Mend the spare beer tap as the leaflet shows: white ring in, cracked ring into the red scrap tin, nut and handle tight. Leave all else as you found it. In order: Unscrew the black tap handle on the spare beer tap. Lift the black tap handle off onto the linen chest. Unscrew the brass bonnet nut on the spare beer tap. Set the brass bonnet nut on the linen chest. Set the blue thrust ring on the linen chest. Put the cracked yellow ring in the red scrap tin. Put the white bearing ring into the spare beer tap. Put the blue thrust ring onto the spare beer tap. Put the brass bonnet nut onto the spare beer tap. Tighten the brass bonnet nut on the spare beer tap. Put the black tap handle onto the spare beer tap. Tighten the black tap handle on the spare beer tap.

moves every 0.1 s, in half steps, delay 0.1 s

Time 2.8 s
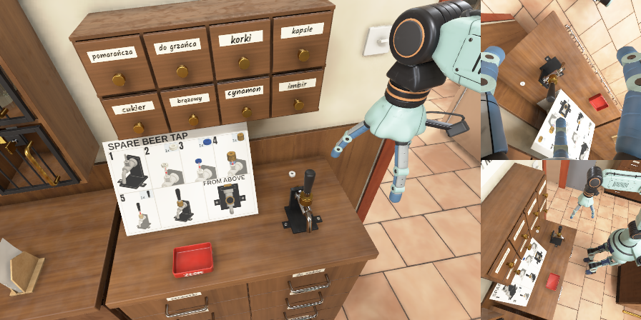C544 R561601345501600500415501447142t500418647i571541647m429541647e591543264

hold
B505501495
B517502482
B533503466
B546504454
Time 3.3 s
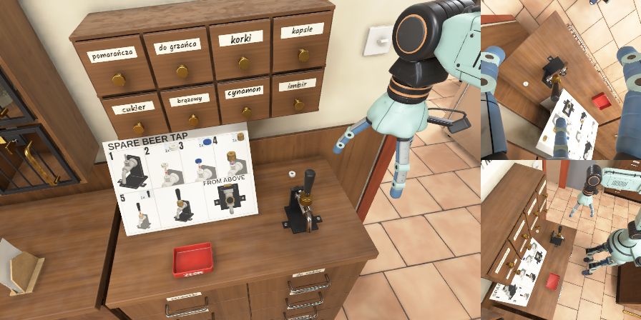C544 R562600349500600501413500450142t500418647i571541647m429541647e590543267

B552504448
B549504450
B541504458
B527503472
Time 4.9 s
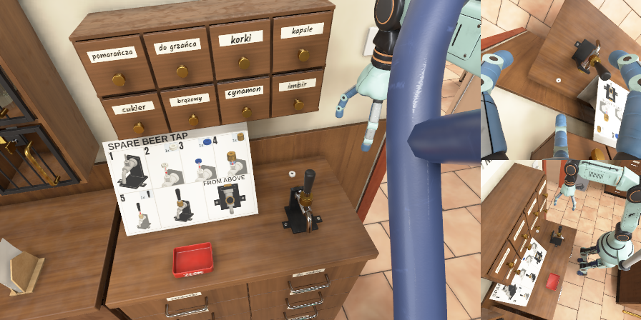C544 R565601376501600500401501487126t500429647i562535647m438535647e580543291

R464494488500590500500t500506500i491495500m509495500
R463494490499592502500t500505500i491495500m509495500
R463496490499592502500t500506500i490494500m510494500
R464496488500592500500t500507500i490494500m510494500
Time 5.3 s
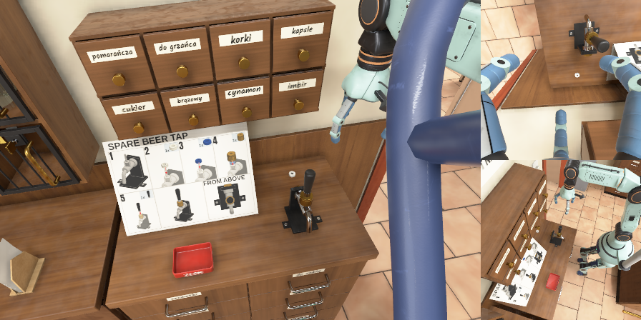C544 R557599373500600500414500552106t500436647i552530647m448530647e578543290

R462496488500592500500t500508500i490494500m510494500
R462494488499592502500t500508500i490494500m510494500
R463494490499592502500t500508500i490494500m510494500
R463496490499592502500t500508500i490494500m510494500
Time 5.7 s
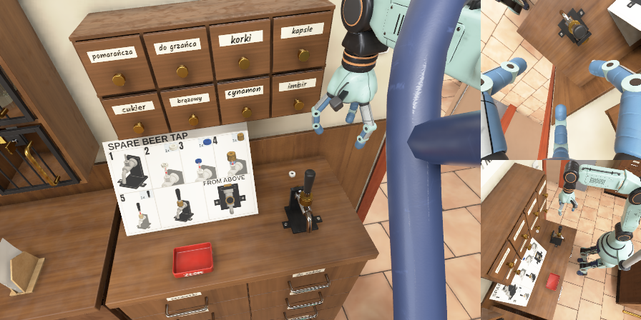C544 R549598371501600500466500594082t500446647i540523647m460523647e577543289

R461496490499592502500t500508500i495497500m505498500
R462494488500592500500t500511500i496498500m504498500
R464494488500592500500t500508500i499500500m501499500
R466496489499586502500t500503499i493496498m506496498
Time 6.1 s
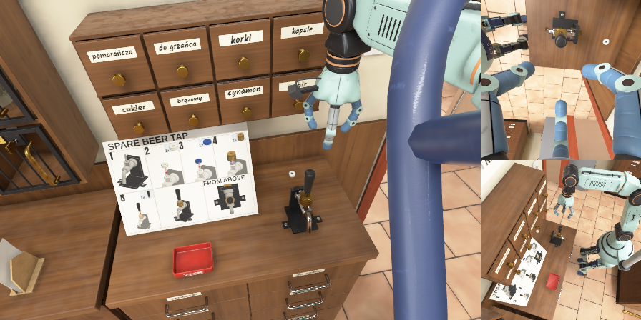C544 R541597369501600500535499594064t500457647i533519647m467519647e575543290

R473498492499570502500t500504500i499499500m501499500
R481498494500550500500t500503499i496498499m504498499
R490498497500526500500t500507499i494497499m506497499
Rt500502500i502501500m499501500
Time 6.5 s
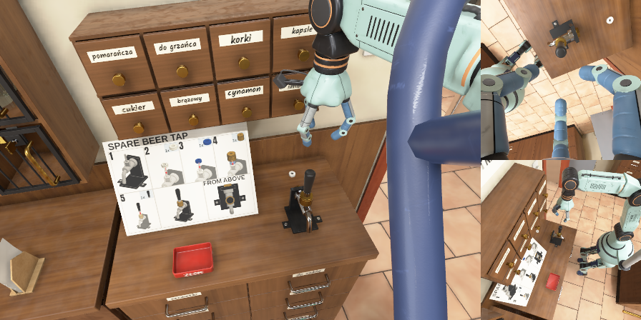C544 R535597367500600500573499568056t500461646i530517646m470517646e574543290

hold
hold
R500504500
R500514500e500514500
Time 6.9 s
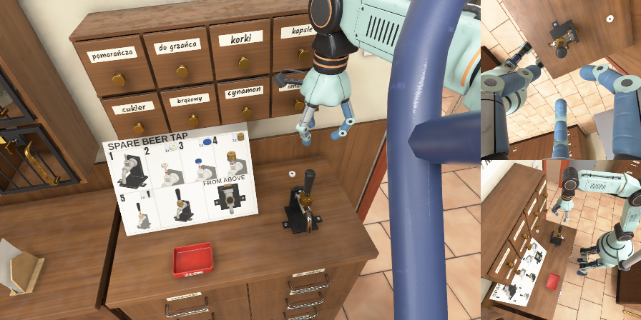C544 R535597367500600500574500567057t500463646i531518646m469518646e574543290

R500528500e499530502
R501538498e499544502
R501546498e500546500
R500552500e500546500
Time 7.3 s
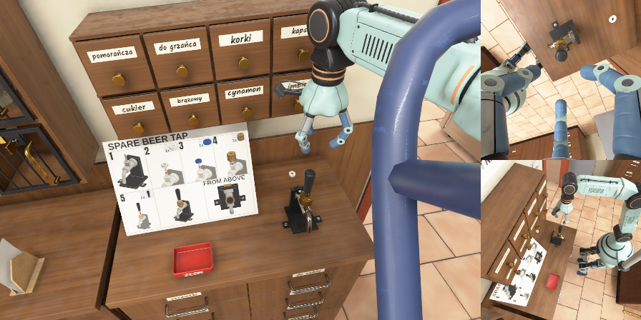C544 R535604367500600500574500567057t500463646i532518646m469518646e574549290

R499550502e500544500
R499542502e499542502
R500540500e499540502
R500542500e500540500
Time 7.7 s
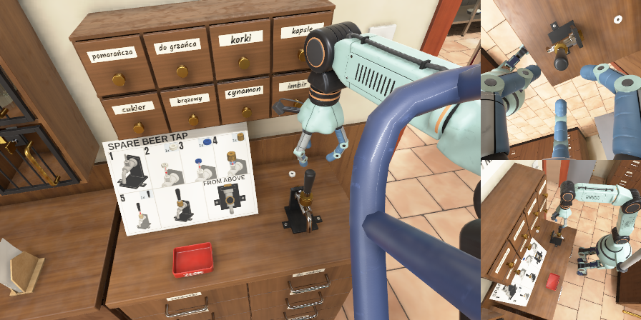C544 R535614367500600500574500567057t500463646i532518646m469518646e574558290

R500540500e499540502
R499542502e499540502
R499542502e499540502
R500540500e499540502
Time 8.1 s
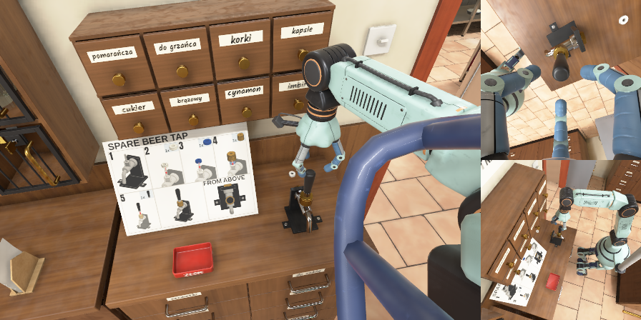C544 R535623367500600500574500567057t500463646i532518646m469518646e574567290

R500542500e499542502
R500542500e499544502
R500532500e499542502
R501520498e500534500
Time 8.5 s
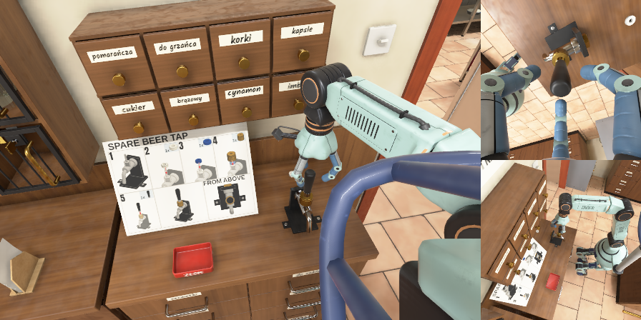C544 R535632367500600500574500567057t500463646i532518646m469518646e574576290

hold
hold
hold
hold
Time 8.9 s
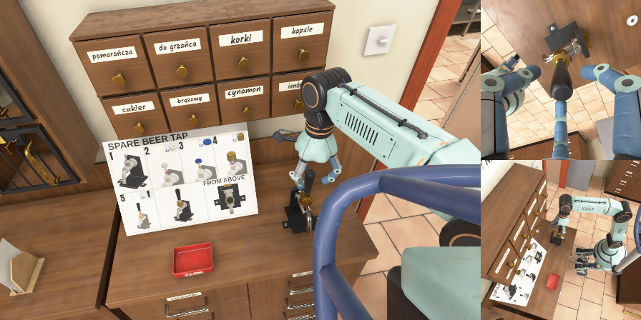C544 R535633367500600500574500567057t500463646i532518646m469518646e574581290

hold
hold
R498502506 B497500500
R496502511 B494500500
R493500515 B491500500
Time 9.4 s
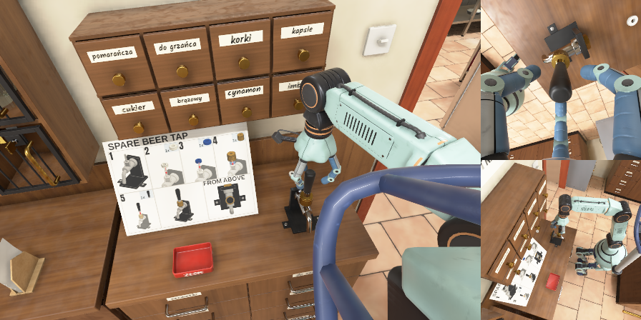C544 R535634367500600500574500567057t500463646i532518646m469518646e574581290

R493500517 B490500500
R495502515 B491500500
R497500510 B494500500
R498500506
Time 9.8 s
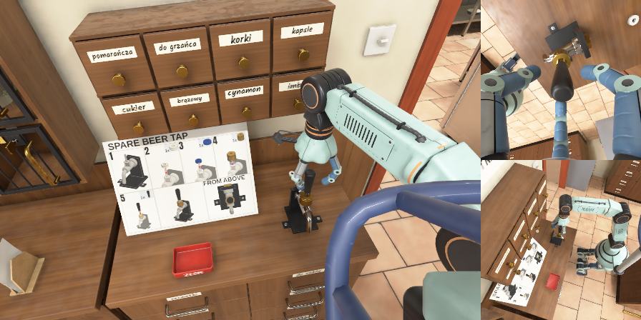C544 R535634367500600500574500567057t500463646i532518646m469518646e574582290

hold
hold
hold
hold
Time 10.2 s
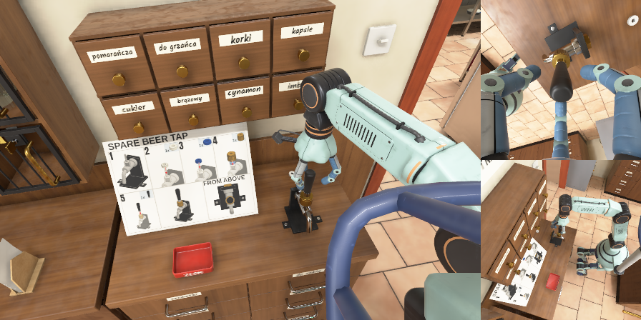C544 R535634367500600500574500567057t500463646i532518646m469518646e574583290

Rt500504500i496498500m504498500
R497500501
Rt500504500
R500500500500498500500t500504500i496498500m504498500
R500500500500484500500t500504500i496498500m503498500
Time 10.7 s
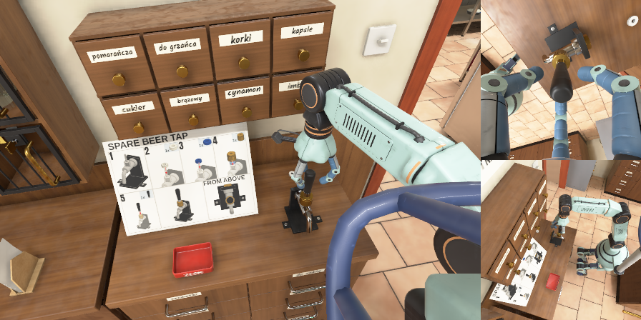C544 R535634367500600500574500568049t500467646i528516646m472516646e573583290

R500500500500466500500t500504500m503498500
R500500500500434500500t500504500i496498500m503498500
R500500500500406500500t500504500i497498500m503498500
R500500500500394500500t500504500i497498500m503498500
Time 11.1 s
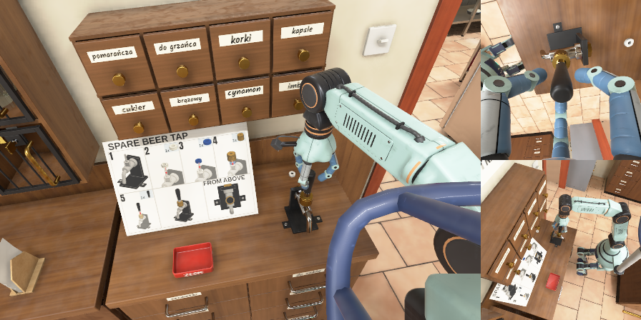C544 R535634367500600500544500590040t500472646i524514646m476514646e573583290

R500500500500390500500t500504500i497498500m504498500
R500500500500390500500t500504500i497498500
R500500500500390500500t500504500i497498500m504498500
R500500500500390500500t500504500i496498500m503498500
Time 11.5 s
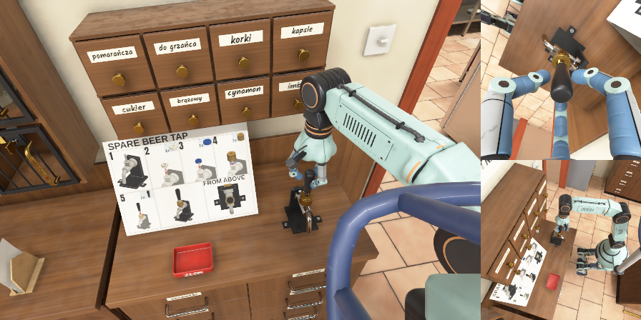C544 R535634367500600500465500594031t500477646i521512646m479512646e573583290

R500500500500390500500t500504500i496498500m503498500
R500500500500392500500t500504500i496498500m504498500
R500500500502390501500t500504500i496498500m500501500
R500500500502390501500t500504499i495497498m506497498
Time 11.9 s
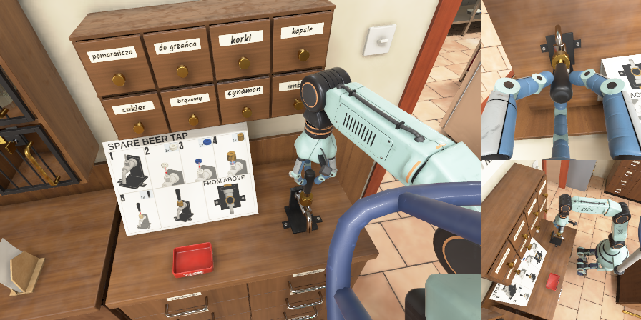C544 R535633367500600500408500538025t500480647i517511647m481510647e573583291

R500500500500390500500t500512494i486491492m516491491
R497500501501390498500t500519489i478486485m526486484
R497500501500390500500t500520488i477484483m528487482
R498498499500390500500i479482484m528491484
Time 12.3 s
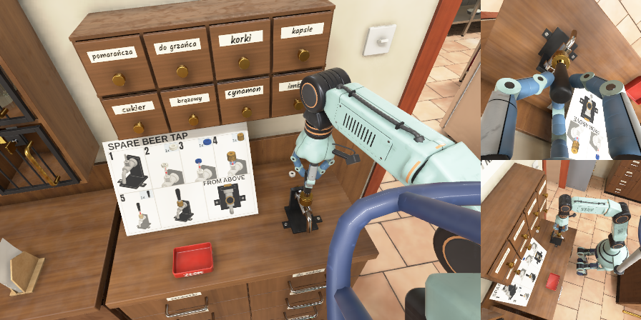C544 R535634367500600500409500458022t500482646i513513645m481505645e573583291

R498498499502390501500i483479486m529495485
R498498499502390501500t500519490i484478486m530496484
R498498499500388500500i484478486m530496485
R498498499500390500500
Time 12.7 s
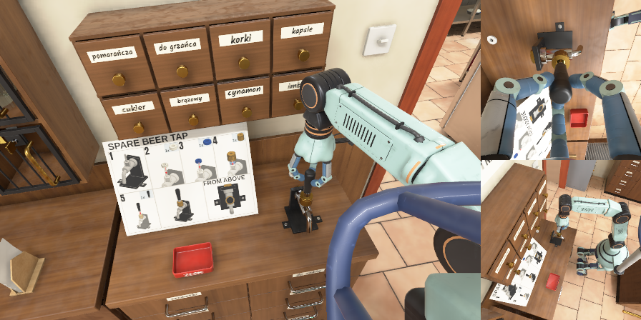C544 R535634367500600500469500405021t500482646i514511645m482506645e573583290

R501498498500396500500i480480484m527494485
R501498498500436500500
R503498499i477482484m524492486
R503498499502496501500
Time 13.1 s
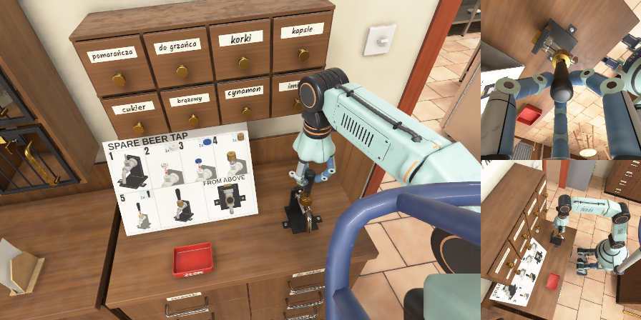C544 R534634367501600500528500404021t500482646i518509646m485508645e573583291

hold
hold
R503498499499504502500t500515493i482486489m518493491
R503498499499506502500t500505498i493495497m507498497
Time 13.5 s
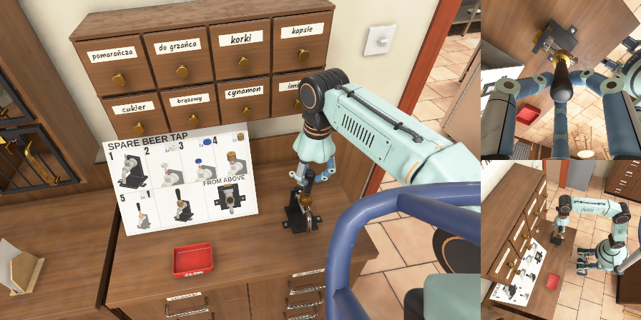C544 R534634367500600500529500404021t500482646i518509646m485508645e573583291

R503498499500512500500t500499500i501500500m499501500
R503498499500524500500t500497500i502502500m497502500
R503500499500558500500t500497500i503502500
R502500501498594499500
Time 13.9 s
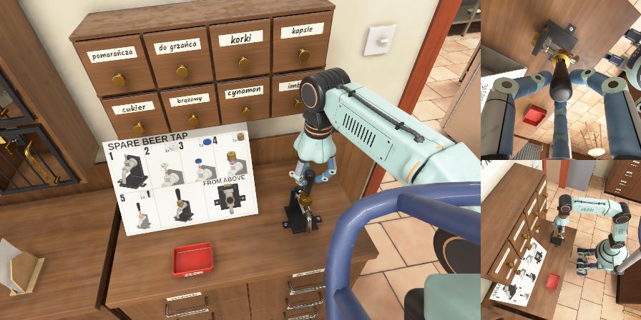C544 R535634367500600500514500401027t500478646i520510646m482510646e573583290

R500500500498608499500i501501500
R500500500500612500500t500500499
R500500500500612500500
R500500500500610500500
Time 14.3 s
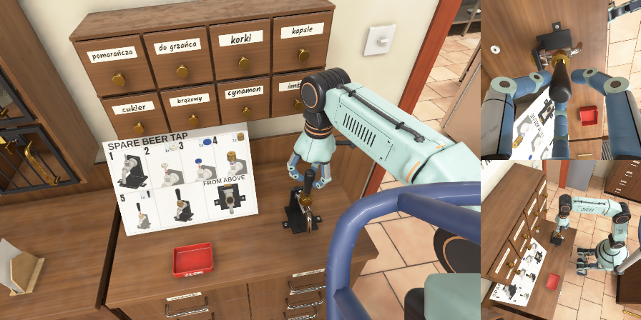C544 R535633367500600500438500421029t500477646i521511646m481511646e573583290

R500500500500610500500
R500500500500610500500
R500500500498612499500
R500500500497612501500
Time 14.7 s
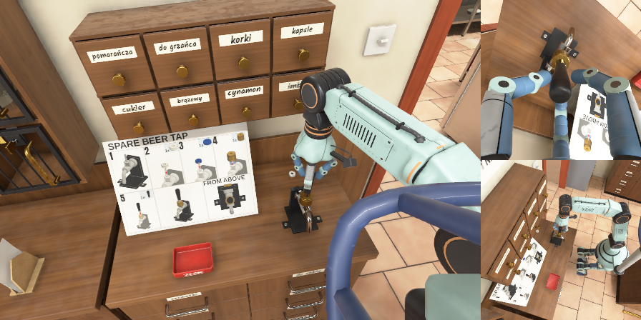C544 R535633367500600500400500492030t500477645i521511646m481511646e573583290

R500500500500612500500
R500498500500612500500m500499499
R500500500500612500500
R500500500500612500500
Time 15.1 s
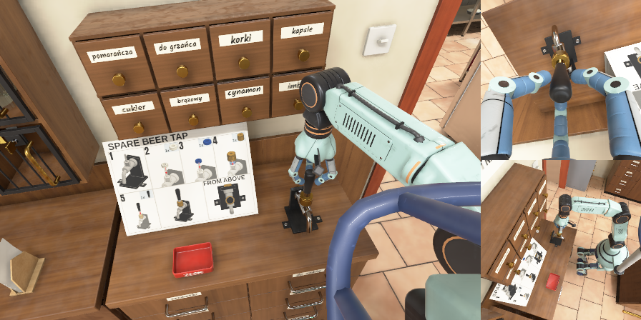C544 R535633367500600500427500568030t500477645i521511646m481511646e573583291

R500500500500612500500
R500500500500610500500
R500500500500610500500
R500500500499612502500
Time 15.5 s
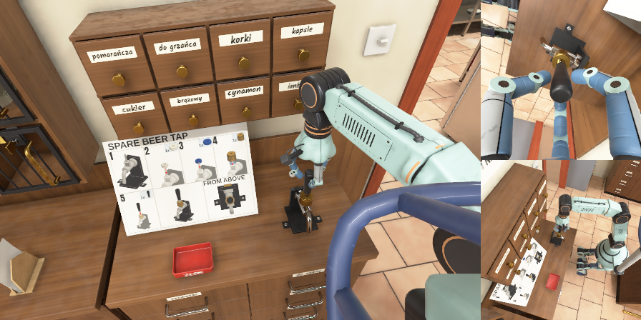C544 R535633367501600500502500600030t500477645i521511646m481510645e573583291

R500500500499612502500
R500500500500610500500
R500500500500610500500
R500500500500612500500t500499501m499501501
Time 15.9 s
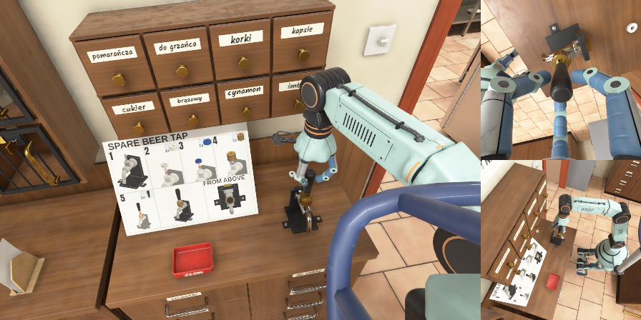C544 R535633367500600500575500566030t500477645i521511646m481510645e573583291

R501500498500612500500
R500500500500612500500t500498501m498502502
R500498500500610500500i501501500m498502501
R500500500500604500500
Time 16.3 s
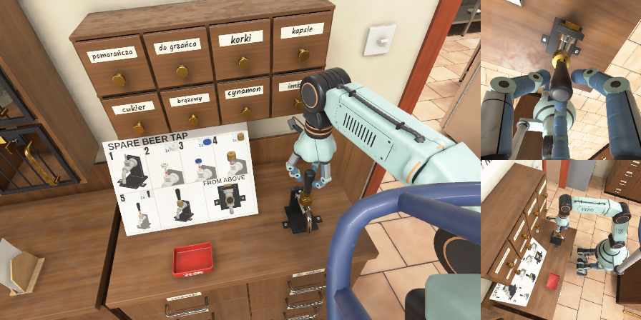C544 R535633367500600500599500488032t500476646i521511646m479511646e573583290

R500500500500564500500
R500500500500524500500
hold
hold
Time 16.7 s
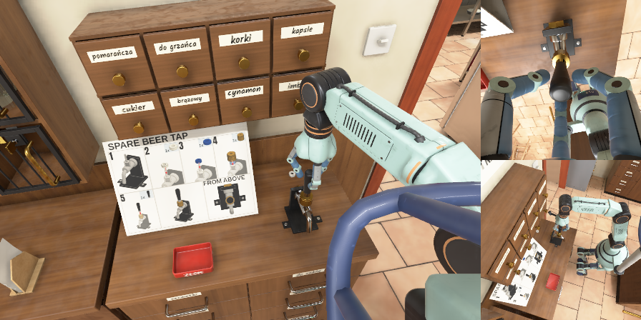C544 R535633367500600500587500450034t500475647i522512646m478513647e573583290

R500500500500498500500t500505500i497498501m504498500
R500500500500496500500
R500500500500494500500t500505500i496498500m504498500
R500500500500494500500i495497500m504497500
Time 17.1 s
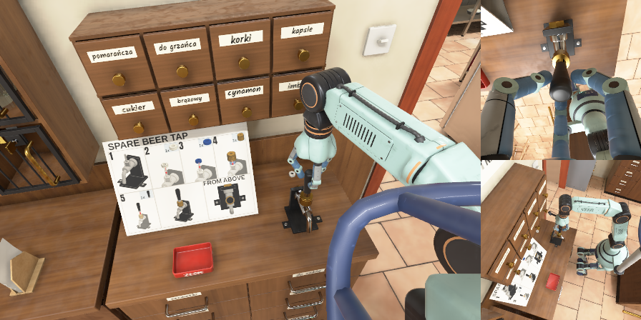C544 R535633367500600500588500452028t500479647i520511647m481511647e573583290

R500500500500492500500t500500499i495497500m504497500
R500500500500482500500i499500500m505497500
R500500500500446500500t500506498i494497497m506497497
R500500500500408500500t500512496i487492493m513494493
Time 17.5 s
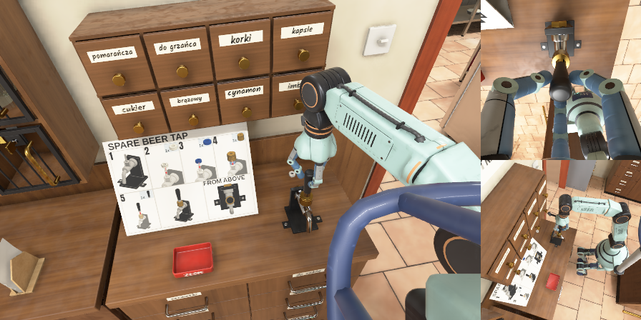C544 R535633367500600500593500464025t500478646i518511648m483509648e573583290

R500500500500390500500t500515494i484489490m516493490
R500500500500388500500t500514494i483487489m518492490
R500500500500388500500
R500498500500390500500
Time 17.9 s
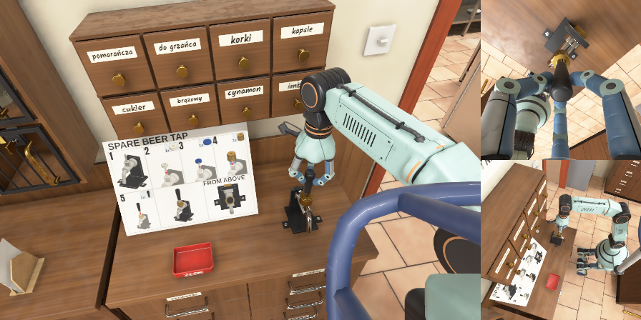C544 R535633367500600500591500542022t500481646i517511646m484508646e573583290

R500498500500390500500m518493490
R500498500500388500500
R500498500500388500500
R498498499500388500500
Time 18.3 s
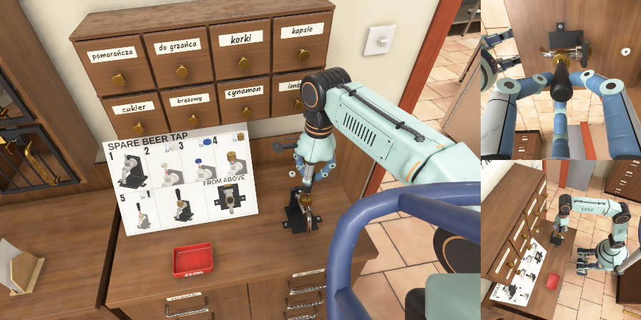C544 R535633367500600500530500595022t500481646i517511647m484509646e573583291

R498498499502388501500i484486489
R498498499502388501500
R498498499500390500500
R498498499500390500500
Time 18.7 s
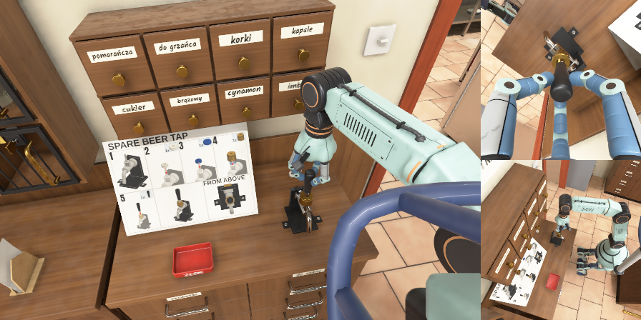C544 R535633367500600500450500586022t500481646i517511646m484509646e573583290

R499498497500388500500
R499498497500388500500
R499498497500388500500i485485490m519494490
R499498497502388501500
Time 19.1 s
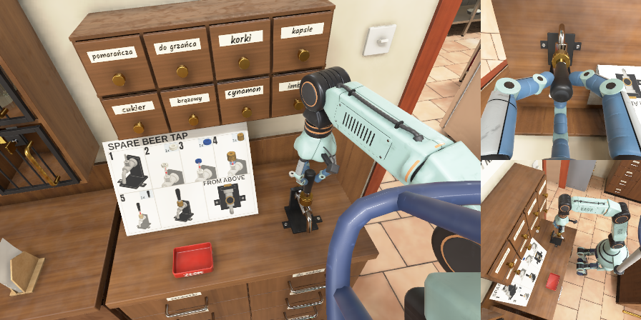C544 R535633367500600500402500521022t500481646i517511646m484508646e573583291

R499498496502388501500
R499498496500388500500
R501498496500388500500
R501498496500388500500
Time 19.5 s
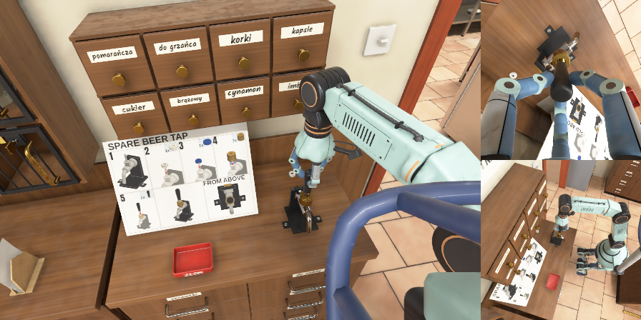C544 R535633368500600500419500442022t500481646i517510646m484509646e573583291

R501498496500390500500
R501498496500390500500
R501498496500388500500
R503498499500394500500
